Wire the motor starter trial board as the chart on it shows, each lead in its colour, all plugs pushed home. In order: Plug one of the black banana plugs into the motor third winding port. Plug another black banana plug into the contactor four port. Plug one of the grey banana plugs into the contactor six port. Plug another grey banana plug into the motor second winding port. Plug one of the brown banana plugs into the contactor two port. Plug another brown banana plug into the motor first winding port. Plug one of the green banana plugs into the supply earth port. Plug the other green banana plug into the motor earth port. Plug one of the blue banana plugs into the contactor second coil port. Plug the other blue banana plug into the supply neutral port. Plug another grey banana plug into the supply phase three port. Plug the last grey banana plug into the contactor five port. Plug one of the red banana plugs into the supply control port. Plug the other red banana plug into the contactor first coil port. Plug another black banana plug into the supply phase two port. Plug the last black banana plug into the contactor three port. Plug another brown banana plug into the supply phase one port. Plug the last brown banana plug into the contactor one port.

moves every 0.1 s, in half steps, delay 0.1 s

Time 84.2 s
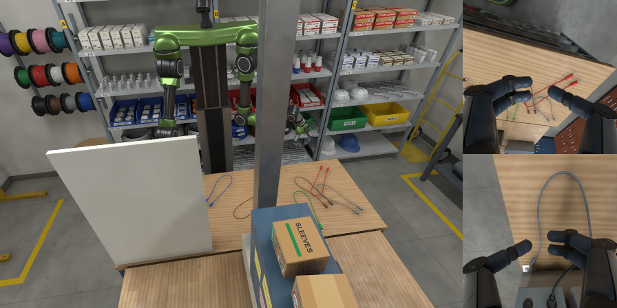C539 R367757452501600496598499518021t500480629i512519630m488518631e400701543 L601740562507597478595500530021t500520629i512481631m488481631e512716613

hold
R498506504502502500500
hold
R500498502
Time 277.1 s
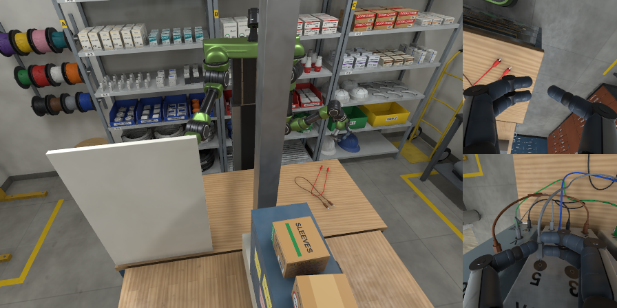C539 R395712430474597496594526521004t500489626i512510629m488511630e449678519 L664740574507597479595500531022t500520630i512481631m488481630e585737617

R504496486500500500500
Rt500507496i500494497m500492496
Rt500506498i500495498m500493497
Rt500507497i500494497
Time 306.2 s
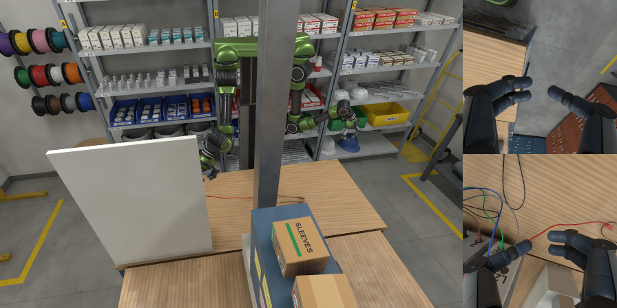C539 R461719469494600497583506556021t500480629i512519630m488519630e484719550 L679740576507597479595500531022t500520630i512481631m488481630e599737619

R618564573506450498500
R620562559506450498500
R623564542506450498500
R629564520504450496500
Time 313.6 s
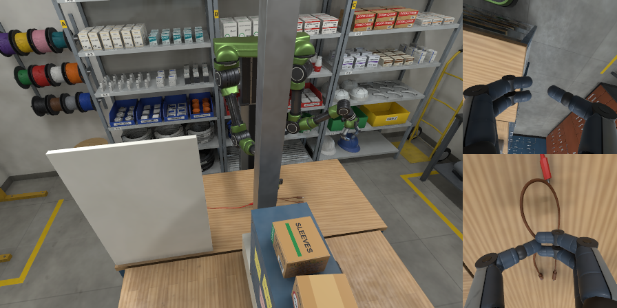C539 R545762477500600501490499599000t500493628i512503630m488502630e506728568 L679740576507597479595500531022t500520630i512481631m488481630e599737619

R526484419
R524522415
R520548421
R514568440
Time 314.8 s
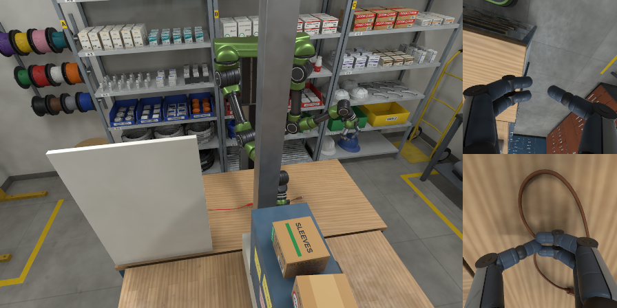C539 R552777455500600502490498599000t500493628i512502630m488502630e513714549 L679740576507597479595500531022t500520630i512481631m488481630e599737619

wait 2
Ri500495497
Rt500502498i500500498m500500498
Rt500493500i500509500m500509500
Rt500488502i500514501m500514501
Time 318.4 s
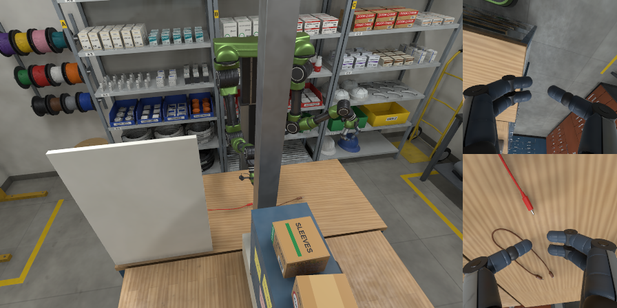C539 R526757482512599501502499600021t500480630i512518630m488518630e496732577 L679740575507597479595500531022t500520630i512481631m488481630e599737619

hold
R498500502
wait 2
R514498504500498500500
R534496505500494500500
R566492508500486500500
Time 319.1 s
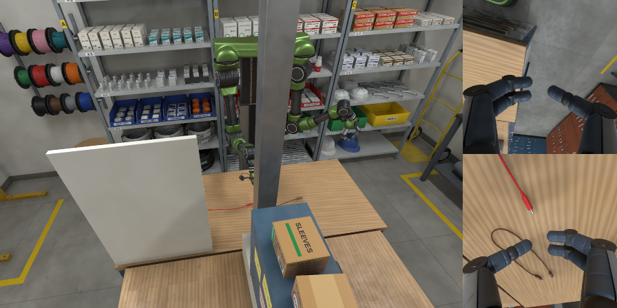C539 R526757483512599501502499600021t500480630i512518630m488518630e496732577 L679740576507597479595500531022t500520630i512481631m488481630e599737619

R592490509500480500500
R616488511500476500500
R626488510500474500500
R630486510500474500500
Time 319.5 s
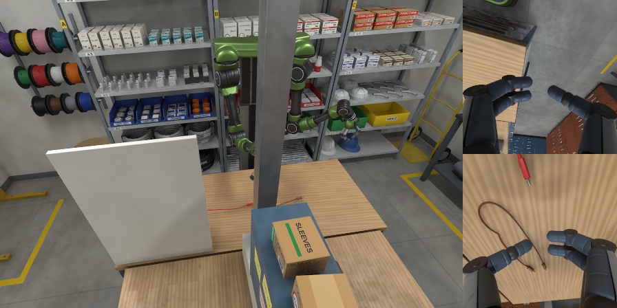C539 R543756484512599503491498600021t500480630i512518630m488518630e500731574 L679740576507597479595500531022t500520630i512481631m488481630e599737619

R630486512500474498500
R628486512500474498500
R620486512500476498500
R596488509500480498500
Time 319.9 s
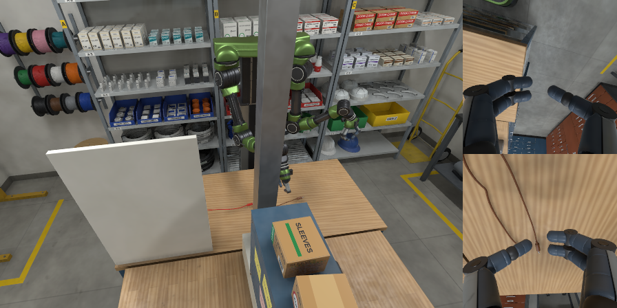C539 R565754485511599505475498597021t500480630i512518630m488518630e509727569 L679740576507597479595500531022t500520630i512481631m488481630e599737619

R568492508500486498500
R538494505
hold
R502498502
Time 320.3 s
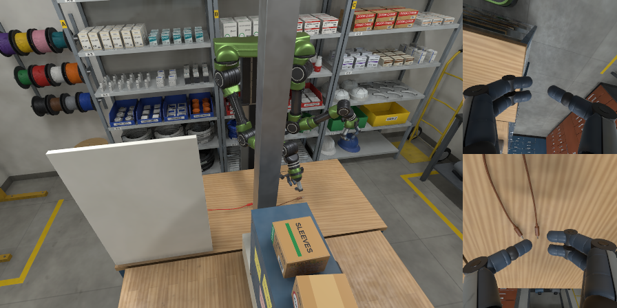C539 R576753486511599506468498595021t500480630i512518630m488518630e516724566 L679740576507597479595500531022t500520630i512481631m488481630e599737619

hold
hold
hold
B500494500
B500482500
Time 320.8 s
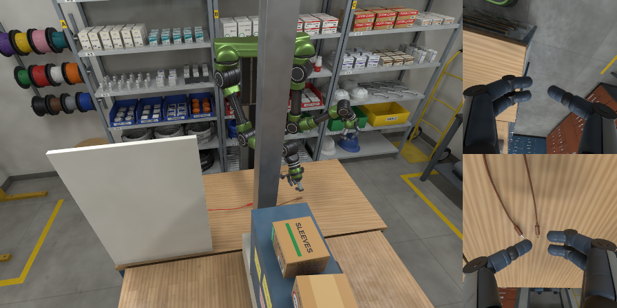C539 R577753486511599506468498595021t500480630i512518630m488518630e516724566 L679740576507597479595500531022t500520630i512481631m488481630e599737619

B500469500
B500457500
B501448500
B501441500
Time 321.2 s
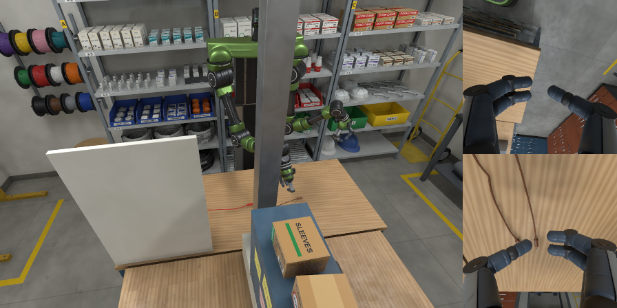C539 R562753484511599506468498595021t500480630i512518630m488518630e504724565 L664741574507597479595500531022t500520630i512481631m488481630e587737618

B500437500
B500436500
B500438500
B500443500
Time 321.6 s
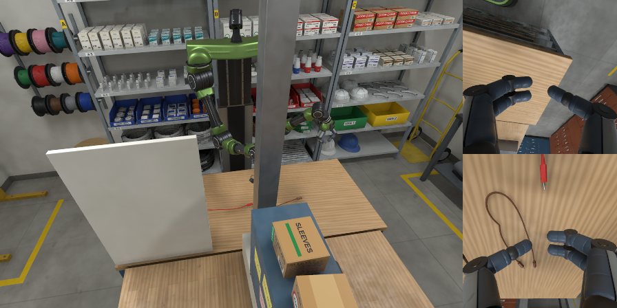C539 R535753480511599506468498595021t500480630i512518630m488518630e478724561 L637740569507597479595500531022t500520630i512481631m488481630e561737613

B500450500
B501459500
B501470500
B500482500
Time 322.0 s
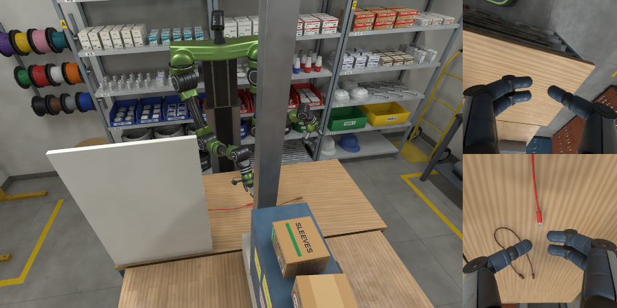C539 R514753477512599506468498595021t500480630i512518630m488518630e456724557 L616740566507597479595500531022t500520630i512481631m488481630e539737610

hold
hold
hold
hold
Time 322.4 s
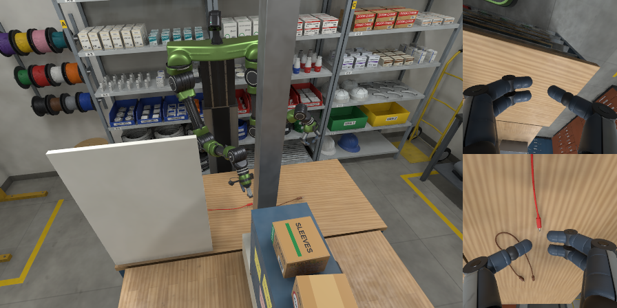C539 R512753477511599506468498595021t500480630i512518630m488518630e451724557 L614740566507597479595500531022t500520630i512481631m488481630e534737610

hold
hold
hold
hold
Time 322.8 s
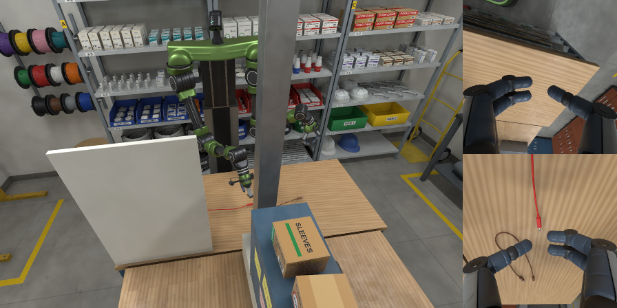C539 R512753477511599506468498595021t500480630i512518630m488518630e451724557 L614740566507597479595500531022t500520630i512481631m488481630e534737610

hold
R502514502500498500500
R504530502500496500500
R504542502500494500500
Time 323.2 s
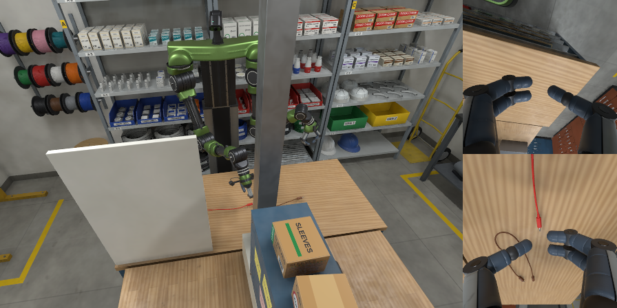C539 R512754477511599506467498595021t500480630i512518630m488518630e451724557 L614740566507597479595500531022t500520630i512481631m488481630e534737610

R506542500
R504530502498496500500
R502516502
hold
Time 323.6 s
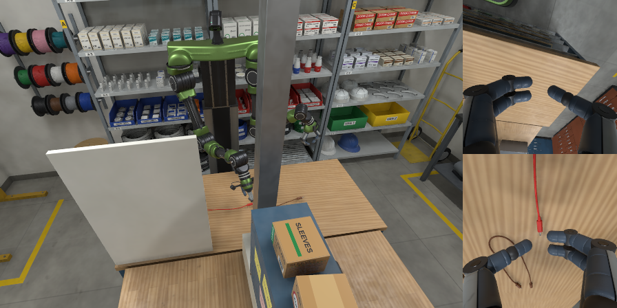C539 R513761477511599506465498594021t500480630i512518630m488518630e451724557 L614740566507597479595500531022t500520630i512481631m488481630e534737610

R498500502500500500500
hold
hold
R498512500500502500500
R500530500
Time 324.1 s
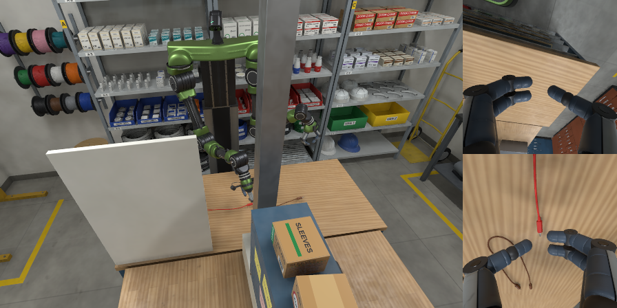C539 R514761477510599506465498594021t500480630i512518630m488518630e451724558 L614740566507597479595500531022t500520630i512481631m488481630e534737610

R500552502500504500500
R500566502500504498500
R498566502500504498500
R498558502
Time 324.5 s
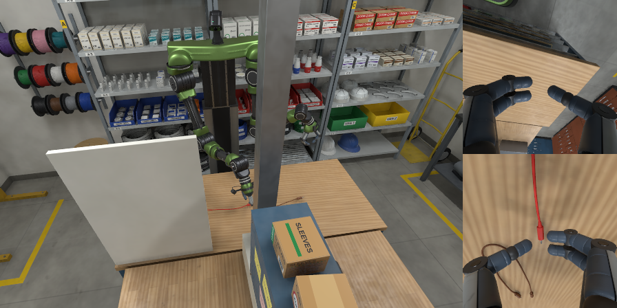C539 R514770477511599506467498594021t500480630i512518630m488518630e451725558 L614740566507597479595500531022t500520630i512481631m488481630e534737610

R496544502
R496534502
R498522502
R498514502
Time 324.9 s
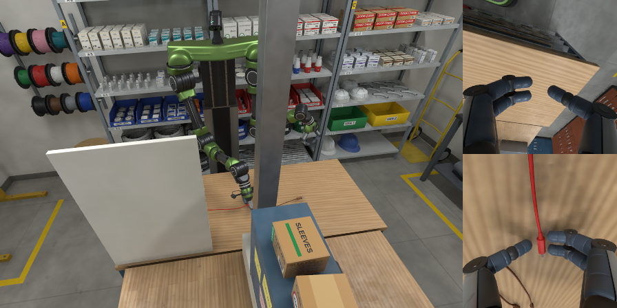C539 R514778477511599506467498594021t500480630i512518630m488518630e450725559 L614740566507597479595500531022t500520630i512481631m488481630e534737610

R498508502
hold
hold
R498510504t500503501i500496500m500496500
R498512504t500504501m500495500
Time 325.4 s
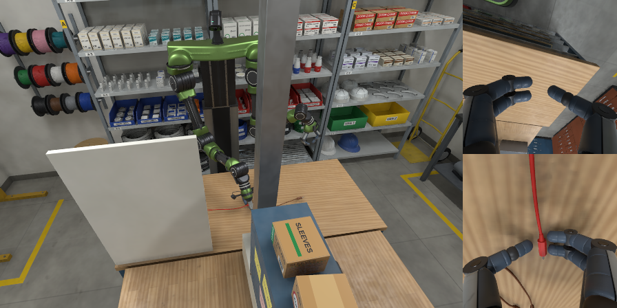C539 R514778476511599505467499594020t500481628i512518630m488518630e450725559 L614740566507597479595500531022t500520630i512481631m488481630e534737610

Ri500496501
Rt500503501i500496501m500495500
Rt500503501i500496501m500495500
Rt500503501i500496501m500495500
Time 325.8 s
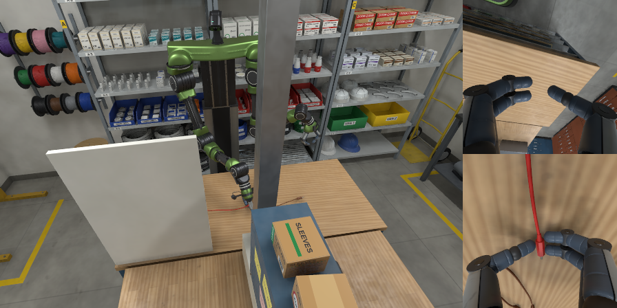C539 R514778476512599505467499595011t500486628i512514630m488513630e450725559 L614740566507597479595500531022t500520630i512481631m488481630e534737610

Rt500498502i500496501m500501500
Rt500501500i500499500m500498499
Rt500505497i500497498m500495497
Rt500510494i500494496m500491495
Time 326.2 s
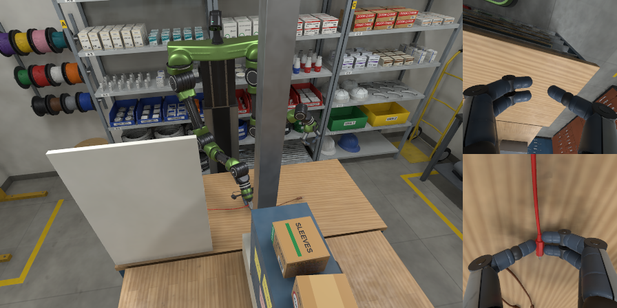C539 R514778476511599505467499595008t500486628i512511630m488512631e450725559 L614740566507597479595500531022t500520630i512481631m488481630e534737610

Rt500510494i500493497m500491495
hold
hold
R496504504t500508496
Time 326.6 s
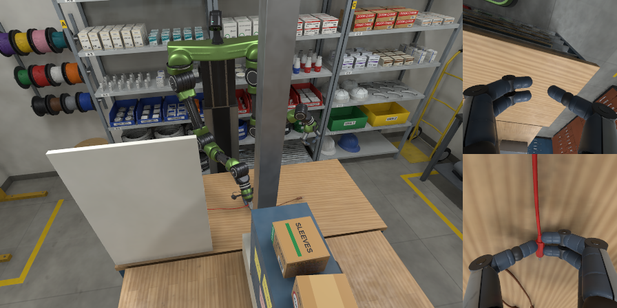C539 R514779476511599505467499595005t500489626i512510628m488511630e450725559 L614740566507597479595500531022t500520630i512481631m488481630e535737610

R496498504
R496484504
R494466504500502500500
R488440500500504502500
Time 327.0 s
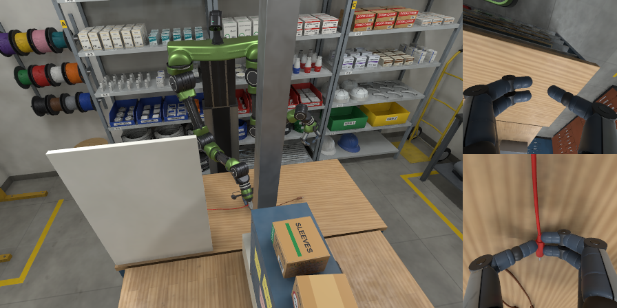C539 R514778477511599506467498594005t500488627i512510629m488511630e450725559 L614740566507597479595500531022t500520630i512481631m488481630e535737610

R478420497500510502500
R456404491498520506500
R434398486498530510500
R411398481498542512500
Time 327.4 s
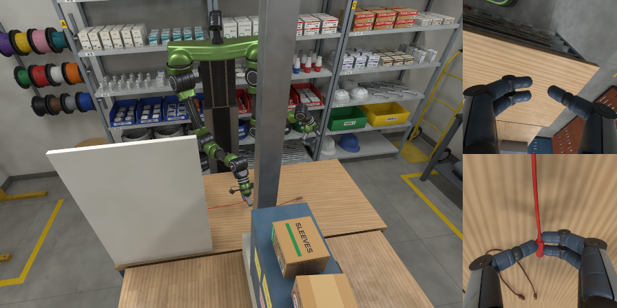C539 R511767476510599505472498596005t500489627i512510629m488511630e450725559 L614740566507597479595500531022t500520630i512481631m488481630e534737610

R395402475498550512500
R383408473496556512500
R377414472494558512500
R371422472494560512500
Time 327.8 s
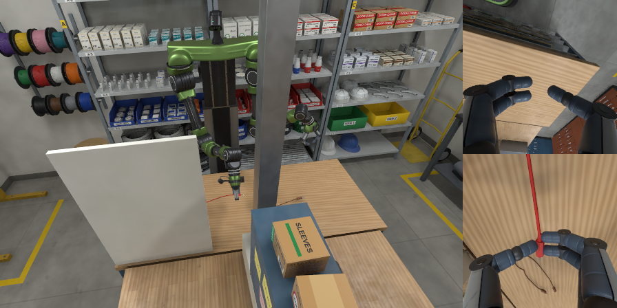C539 R495750472505600501498499600005t500489627i512510629m488511630e448725557 L614740566507597479595500531022t500520630i512481631m488481630e534737610

R367430470494560512500
R363438468492562512500
R359446466492562512500
R357456466490564510500
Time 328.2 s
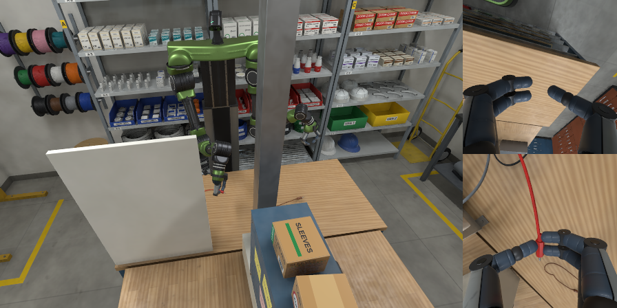C539 R473738467498600497533503594005t500489627i512510630m488511630e445724553 L614740566507597479595500531022t500520630i512481631m488481630e534737610

R355462466488566510500
R353468466486566510500
R353474466486566510500
R351482466484566510500
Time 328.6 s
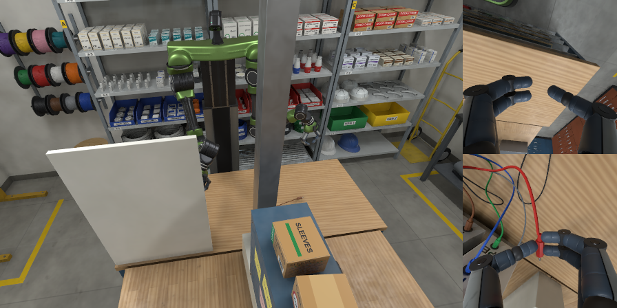C539 R452732462492599494561510579005t500489627i512510630m488511630e440722548 L614740566507597479595500531022t500520630i512481631m488481630e534737610

R353488464484566510500
R361492464482562511500
R375496462484556510500
R407500455486544508500
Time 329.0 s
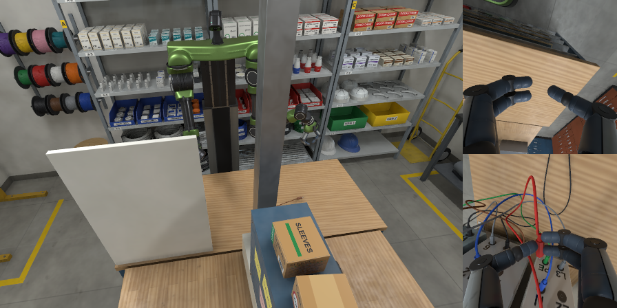C539 R425729454483598489587520545005t500489627i512510630m488511630e434720543 L614740566507597479595500531022t500520630i512481631m488481630e534737610

R440504446490530506500
R472508439494516504500
R492510440
R503506450498502500500
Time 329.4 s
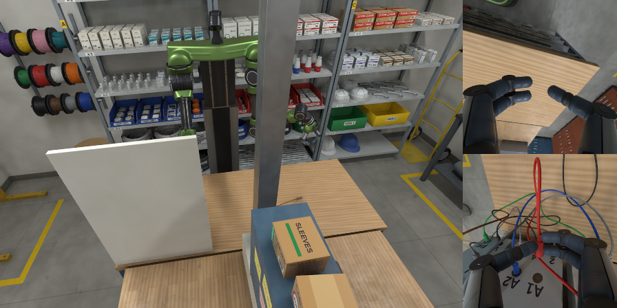C539 R412730446476596488593526524005t500489627i512510630m488511630e431715536 L614740566507597479595500531022t500520630i512481631m488481630e534737610

R505504464
R503502480
hold
hold
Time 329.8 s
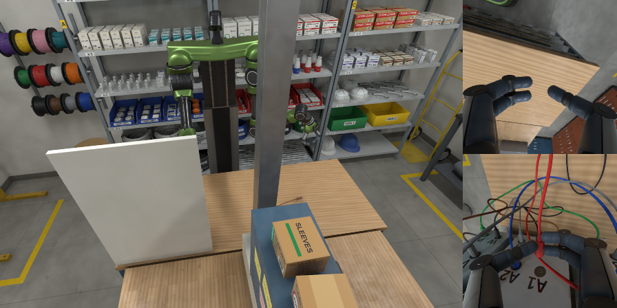C539 R413731438476596488594526523005t500489627i512510630m488511630e431710530 L614740566507597479595500531022t500520630i512481631m488481630e534737610

hold
R502498490498500500500
R505500478
R507500470
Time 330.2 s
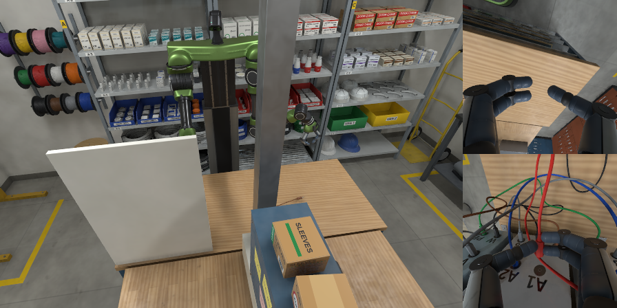C539 R413731437476596487594526523005t500489627i512510630m488511630e432710530 L614740566507597479595500531022t500520630i512481631m488481630e534737610

R505500472498498500500
R503498474
R503498480
R501498482
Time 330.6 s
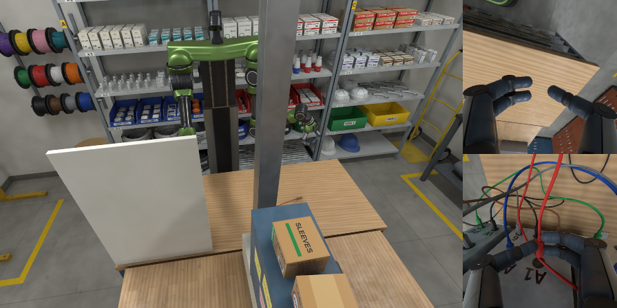C539 R414731432476596486593527524005t500489627i512510630m488511630e432706527 L614740566507597479595500531022t500520630i512481631m488481630e534737610

R502496486
R500498490
Rt500508496m500492496
Rt500509495i500493496m500491495
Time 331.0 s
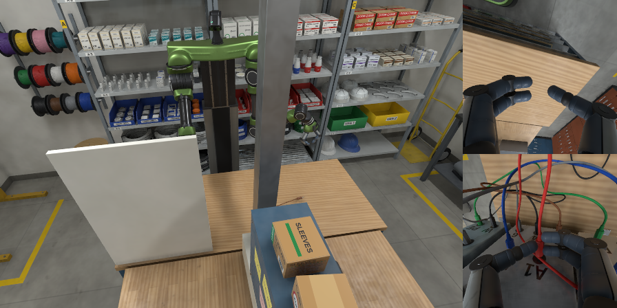C539 R414731430476596486593527524005t500489627i512510630m488510630e433704525 L614740566507597479595500531022t500520630i512481631m488481630e534737610

hold
hold
R502498492t500512492i500490494m500488493
R504496486t500513492i500489494
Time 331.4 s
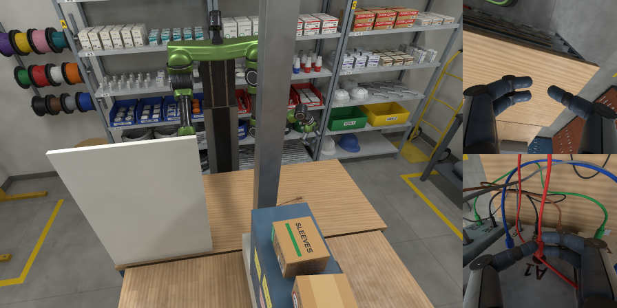C539 R414731430476596486593527524004t500489627i512510630m488510630e433704525 L614740566507597479595500531022t500520630i512481631m488481630e534737610

R503496482m500487493
R503496482
R503496480
R503498478
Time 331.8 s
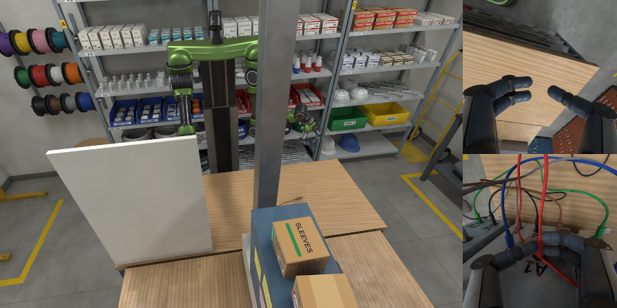C539 R414731428476596486593527524003t500490626i512511630m488511631e433702523 L614740567507597479595500531022t500520630i512481631m488481630e534737610

hold
hold
R502498490
R502500496
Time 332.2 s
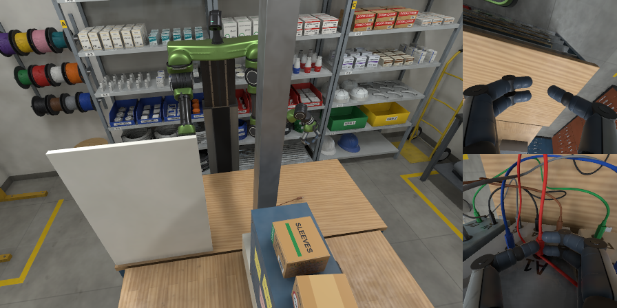C539 R415731427476596486593527523003t500491626i512511630m488511631e433701522 L614740567507597478595500531022t500520630i512481631m488481630e535737610

hold
R502500496
hold
hold
R500498498i500488493m500487492
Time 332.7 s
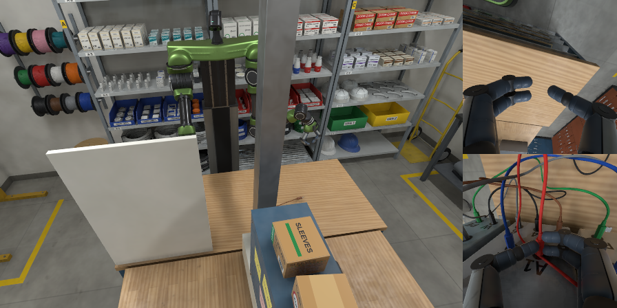C539 R415731428476596486593527524003t500491626i512511630m488510631e433702523 L614740566507597479595500531022t500520630i512481631m488481630e535737609

R500498500t500507496i500492495m500491494
R500498498t500499501i500499498m500500498
R502500496t500493504i500505500m500505500
R500500498t500492504i500506500m500506500
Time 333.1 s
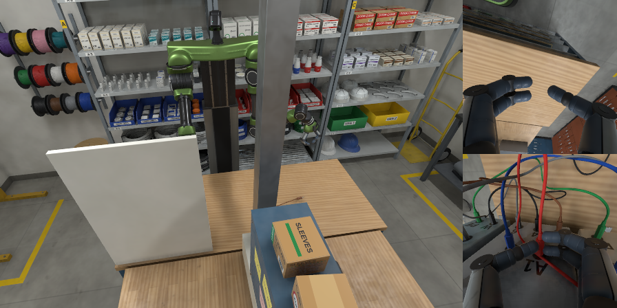C539 R415731428476596486593527524004t500490626i512511630m488511631e433702523 L614740566507597479595500531022t500520630i512481631m488481630e535737609

R500500502t500492504i500506501m500506501
R498500506498500500500t500495502m500505501
R498498510t500499500i500501500m500504500
Rt500501499i500499500
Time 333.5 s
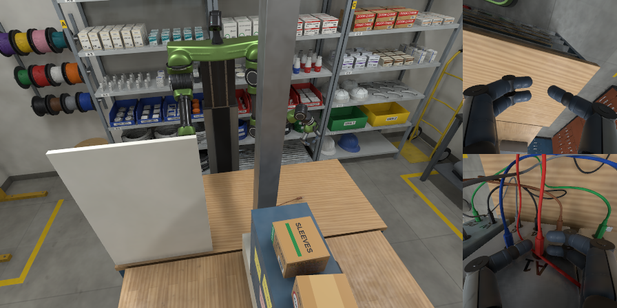C539 R415732427476596485593527524019t500481630i512518631m488517631e433702523 L614740566507597479595500531022t500520630i512481631m488481630e534737610

R498496508
R498498504
Rm500499500
Rm500499500
hold
